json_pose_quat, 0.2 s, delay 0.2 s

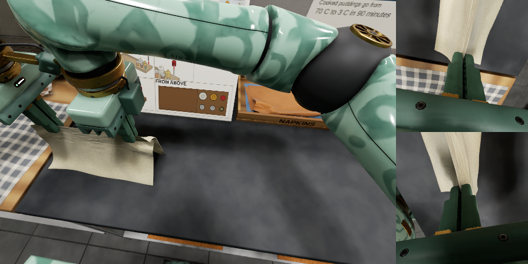R 384 167 106, -1 1 -100, 100 0 -1, 2. L 383 323 107, 0 0 -100, -100 0 0, 2. Base. Head 8 54. Camera 212 11 384, 58 9 -81, 15 -99 0
{"right": {"position": [0.384, 0.167, 0.106], "rotation": [0.007, -0.708, -0.706, 0.001], "gripper": 0.002}, "left": {"position": [0.383, 0.323, 0.107], "rotation": [0.000, 0.706, -0.708, 0.003], "gripper": 0.002}, "base": [0.000, 0.000, 0.000], "head": [0.148, 0.949]}

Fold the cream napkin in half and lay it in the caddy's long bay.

{"right": {"position": [0.384, 0.167, 0.150], "rotation": [0.005, -0.708, -0.706, 0.001], "gripper": 0.000}, "left": {"position": [0.383, 0.323, 0.150], "rotation": [0.001, 0.706, -0.709, 0.001], "gripper": 0.000}}
